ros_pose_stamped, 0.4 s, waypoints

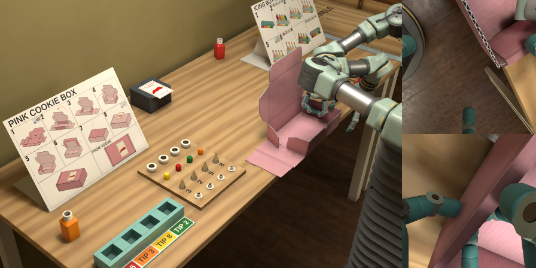R 535 -40 25, 1 -5 -100, -13 99 -6, 5, tips 0 -16 132, 6 5 130, -6 5 130. L 413 -56 64, 26 3 -96, 96 13 26, 121, tips 0 71 145, 58 -34 147, -58 -34 146. Base. Camera -358 1406 1123, 59 -56 -59, -68 -73 1
right_pose: {position: {x: 0.5345, y: -0.0400, z: 0.0251}, orientation: {x: -0.065, y: 0.998, z: -0.028, w: 0.004}}
right_gripper: {position: 0.0050}
right_thumb: {thumb_x: 0.0000, thumb_y: -0.0165, thumb_z: 0.1321}
right_index: {index_x: 0.0055, index_y: 0.0048, index_z: 0.1305}
right_middle: {middle_x: -0.0059, middle_y: 0.0049, middle_z: 0.1302}
left_pose: {position: {x: 0.4125, y: -0.0561, z: 0.0637}, orientation: {x: 0.651, y: 0.747, z: 0.097, w: 0.091}}
left_gripper: {position: 0.1206}
left_thumb: {thumb_x: 0.0000, thumb_y: 0.0711, thumb_z: 0.1452}
left_index: {index_x: 0.0578, index_y: -0.0336, index_z: 0.1467}
left_middle: {middle_x: -0.0579, middle_y: -0.0335, middle_z: 0.1464}
base: {forward: 0.0000, left: 0.0000, turn_left: 0.000}

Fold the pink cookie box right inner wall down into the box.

right_pose: {position: {x: 0.5345, y: -0.0398, z: 0.0251}, orientation: {x: -0.064, y: 0.998, z: -0.030, w: 0.002}}
right_gripper: {position: 0.0005}
right_thumb: {thumb_x: 0.0000, thumb_y: -0.0022, thumb_z: 0.1216}
right_index: {index_x: -0.0095, index_y: -0.0056, index_z: 0.1155}
right_middle: {middle_x: 0.0101, middle_y: -0.0051, middle_z: 0.1153}
left_pose: {position: {x: 0.4142, y: -0.0552, z: 0.0491}, orientation: {x: 0.655, y: 0.747, z: 0.085, w: 0.075}}
left_gripper: {position: 0.1069}
left_thumb: {thumb_x: 0.0000, thumb_y: 0.0637, thumb_z: 0.1480}
left_index: {index_x: 0.0581, index_y: -0.0339, index_z: 0.1466}
left_middle: {middle_x: -0.0583, middle_y: -0.0336, middle_z: 0.1463}
